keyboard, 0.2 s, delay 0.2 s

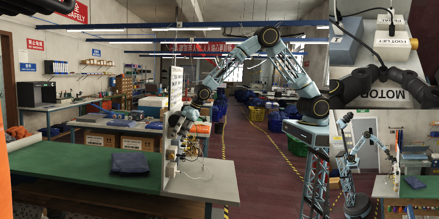R 111 357 1394, -40 91 10, -25 -1 -97, 9, tips 0 -18 176, 30 95 176, 0 14 176, -30 95 176. Base. Camera 702, 0 15 99, 100 -3 0

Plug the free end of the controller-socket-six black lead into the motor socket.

> a1 x9
